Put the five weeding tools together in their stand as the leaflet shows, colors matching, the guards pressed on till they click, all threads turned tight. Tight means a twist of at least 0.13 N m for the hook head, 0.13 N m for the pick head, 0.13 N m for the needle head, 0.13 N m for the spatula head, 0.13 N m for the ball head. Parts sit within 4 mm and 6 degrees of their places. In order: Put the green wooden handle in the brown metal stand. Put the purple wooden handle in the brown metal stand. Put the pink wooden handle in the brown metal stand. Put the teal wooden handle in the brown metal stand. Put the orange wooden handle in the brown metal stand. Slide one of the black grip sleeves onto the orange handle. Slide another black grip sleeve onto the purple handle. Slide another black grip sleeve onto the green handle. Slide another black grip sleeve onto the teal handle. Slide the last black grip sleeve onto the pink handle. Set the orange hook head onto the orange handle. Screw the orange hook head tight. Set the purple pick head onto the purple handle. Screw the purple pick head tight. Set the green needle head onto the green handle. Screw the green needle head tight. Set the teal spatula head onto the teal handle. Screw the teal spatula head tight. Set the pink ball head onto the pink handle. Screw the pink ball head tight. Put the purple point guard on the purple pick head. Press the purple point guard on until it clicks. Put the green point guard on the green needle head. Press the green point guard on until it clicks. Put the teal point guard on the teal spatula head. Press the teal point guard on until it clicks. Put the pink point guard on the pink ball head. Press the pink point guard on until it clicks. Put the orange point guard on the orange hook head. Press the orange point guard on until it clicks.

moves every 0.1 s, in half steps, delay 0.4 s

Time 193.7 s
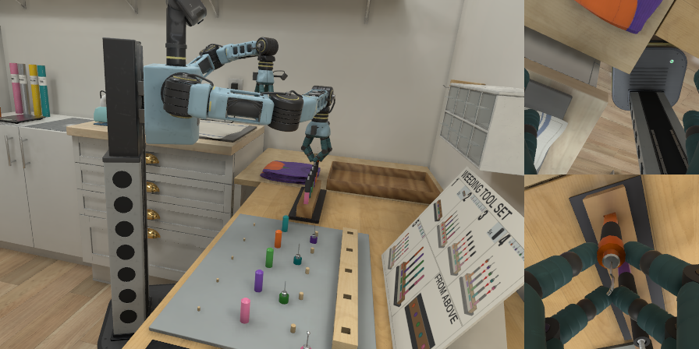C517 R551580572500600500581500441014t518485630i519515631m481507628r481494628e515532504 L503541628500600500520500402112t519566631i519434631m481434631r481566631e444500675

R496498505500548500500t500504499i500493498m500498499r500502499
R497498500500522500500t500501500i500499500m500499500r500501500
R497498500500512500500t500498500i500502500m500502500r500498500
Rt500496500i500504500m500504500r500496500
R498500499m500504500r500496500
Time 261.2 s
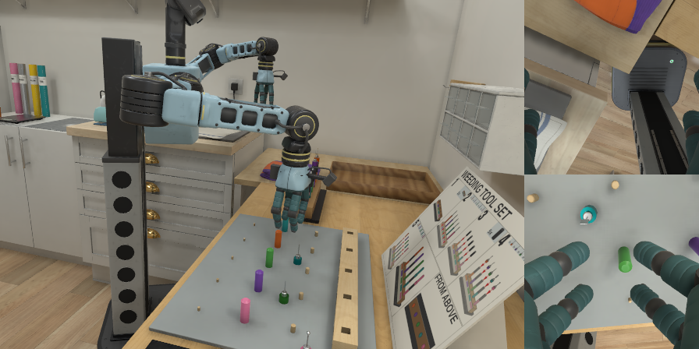C517 R518585439500600502460501408030t519477631i519523631m481523631r481477631e443521431 L503541628500600500520500402112t519566631i519434631m481434631r481566631e444500675

R488516455
hold
R497502493498502499500
hold
hold
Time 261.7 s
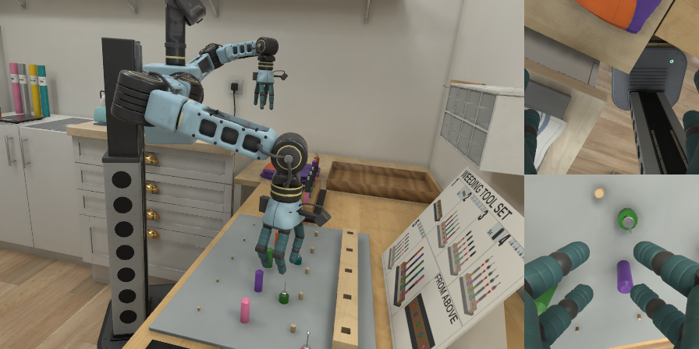C517 R513594414500600501448501414030t519477631i519523631m481523631r481477631e441520431 L503541628500600500520500402112t519566631i519434631m481434631r481566631e444500675

hold
hold
hold
R498498503
R499496504
hold
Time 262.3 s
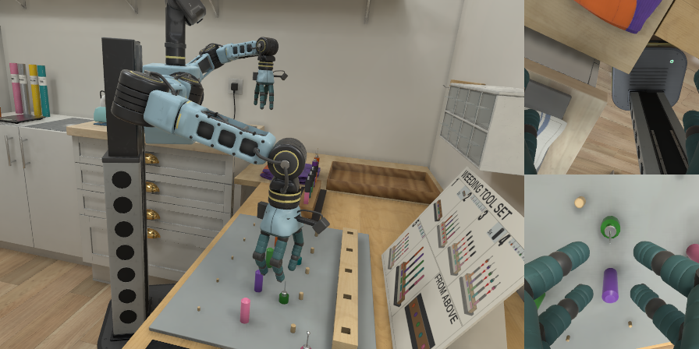C517 R512596411500600500447500415030t519477631i519523631m481523631r481477631e441520431 L503541628500600500520500402112t519566631i519434631m481434631r481566631e444500675

hold
R498498503
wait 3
R497518500
R497536500
R497554500
R497560500
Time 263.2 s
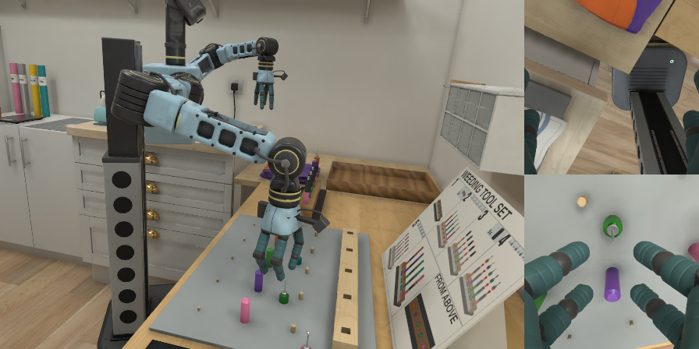C517 R512595412500600500447500415030t519477631i519523631m481523631r481477631e441520431 L503541628500600500520500402112t519566631i519434631m481434631r481566631e444500675

R497556500e516512499
R497548500t500504500i500495500m500496500r500504500e517516497
R497534500i500491500
R497522500t500505500i500496500r500504500
Rt500504500i500496500m500496500r500504500
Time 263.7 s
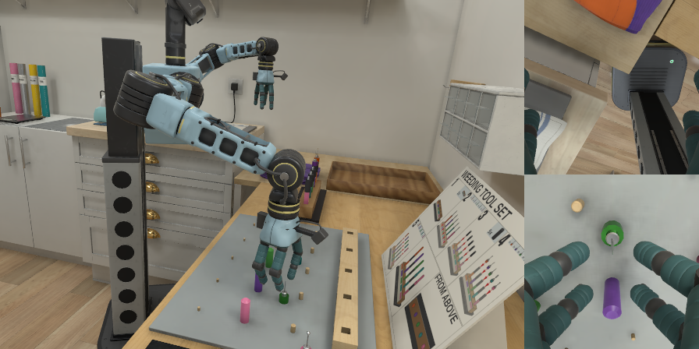C517 R512602412500600500447500415030t519477631i519523631m481523631r481477631e443521431 L503541628500600500520500402112t519566631i519434631m481434631r481566631e444500675

Rt500504500i500497500r500504500
R499500502t500504500m500496500r500504500
Rt500501500i500499500m500499500r500501500
R499496502t500503498i500494498m500495498r500505498
R497490500t500506497i500489495m500491496r500509496
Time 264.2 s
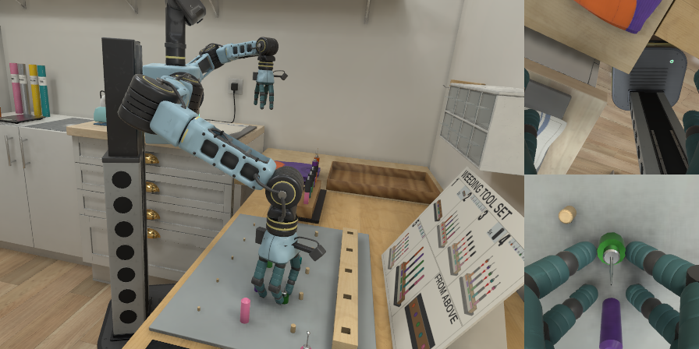C517 R512610411500600500447500415019t519482631i519517631m481518631r481482631e445523430 L503541628500600500520500402112t519566631i519434631m481434631r481566631e444500675

R497478500t500507497i500487495m500490496r500510496
R497466500t500508497r500508497
R499458502t500508498
R499458502
R497468500
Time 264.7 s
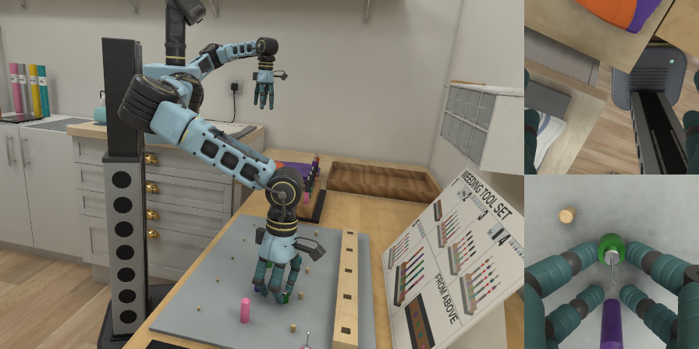C517 R512609411500600500447500415014t519485630i519515630m481512629r481488629e445523430 L503541628500600500520500402112t519566631i519434631m481434631r481566631e444500675

hold
hold
R499496502
hold
hold
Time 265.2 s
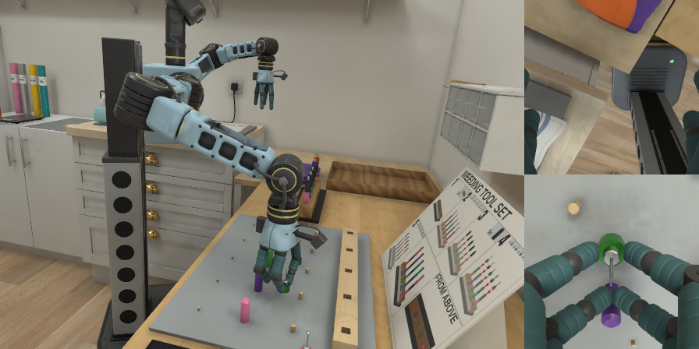C517 R512603411500600500447500415014t519485631i519515630m481507627r481494627e442522431 L503541628500600500520500402112t519566631i519434631m481434631r481566631e444500675

R504476522500494500500
R508454547500486500500
R516436583500476500500
R520434613500466500500
R526438635500460500500
R529442644500456500500
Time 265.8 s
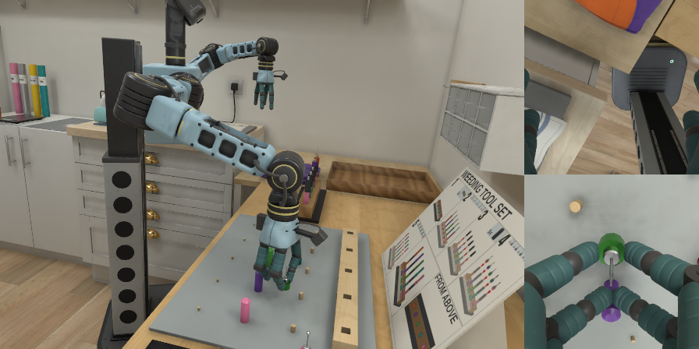C517 R512601412500600500447500415014t519485631i519515630m481507627r481494627e442522431 L503541628500600500520500402112t519566631i519434631m481434631r481566631e444500675

R530446650502454501500e534508497
R530448653502454501500e551514497
R530450653502454501500e563518498
R530452653502454501500
R533456652502454501500
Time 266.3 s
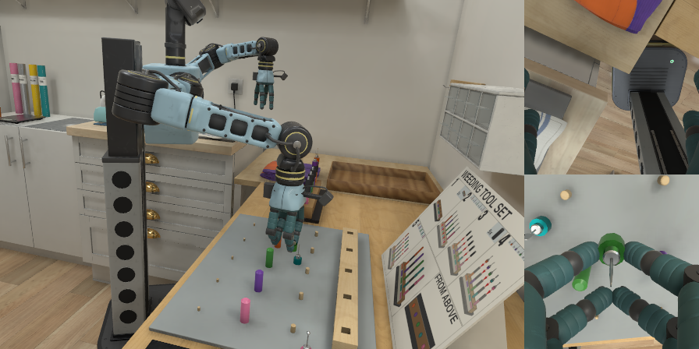C517 R517590432501600499466500406014t519485631i519515630m481507627r481494627e441520431 L503541628500600500520500402112t519566631i519434631m481434631r481566631e444500675

R534458655502454501500
R534460655502454501500
R534462655503454500500
R535466653501454498500
R535468653501454498500e633514559
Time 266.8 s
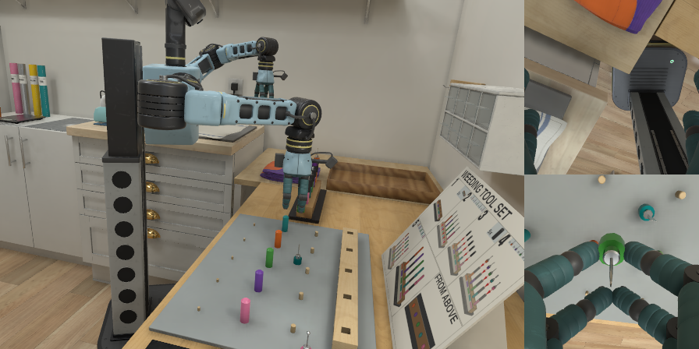C517 R523580461500600499497499400014t519485631i519515630m481507627r481494627e453523431 L503541628500600500520500402112t519566631i519434631m481434631r481566631e444500675

R536470655501454498500e631508572
R535474656502454501500
R537482657502454501500
R537492657501454498500
R537502657501454498500
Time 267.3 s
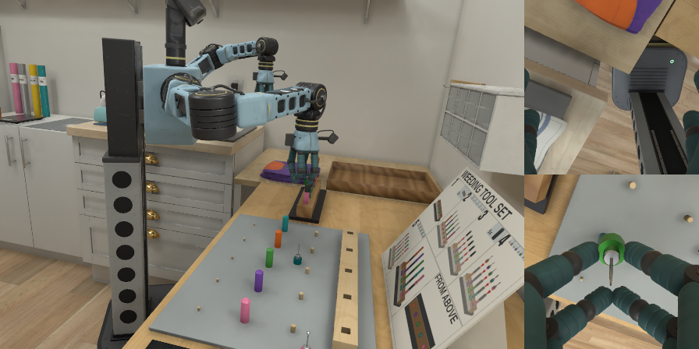C517 R530573491500600499527500404014t519485631i519515630m481507627r481494627e477527437 L503541628500600500520500402112t519566631i519434631m481434631r481566631e444500675

R536510652501454498500
R532512634501460498500
R525512612501466498500
R518510577502476497500
R510506547
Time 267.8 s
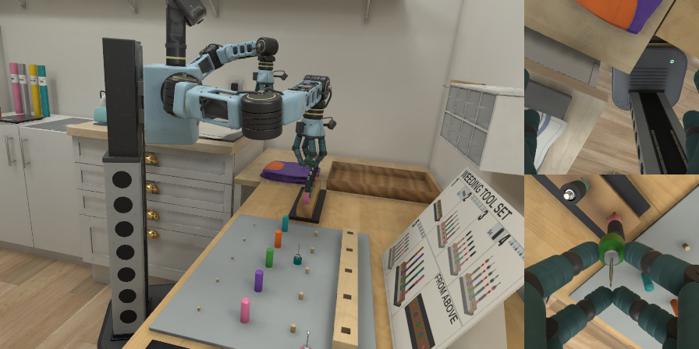C517 R538570522499600499556500417014t519485631i519515630m481507627r481494627e501528457 L503541628500600500520500402112t519566631i519434631m481434631r481566631e444500675

R505504521
hold
hold
hold
hold
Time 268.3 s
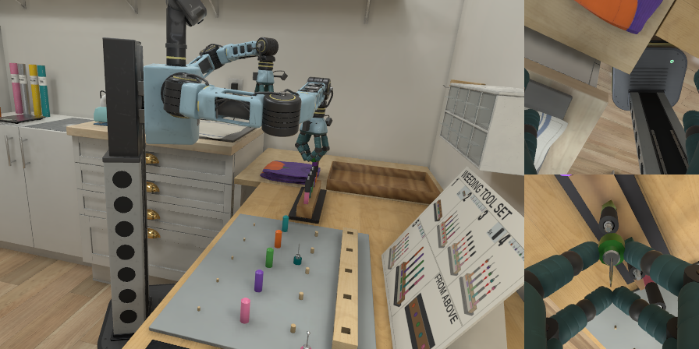C517 R543572543499600499572500431014t519485631i519515630m481507627r481494627e511529475 L503541628500600500520500402112t519566631i519434631m481434631r481566631e444500675

hold
R498500496
R498500496500498500500
R498500496
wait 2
R498512499e500500500
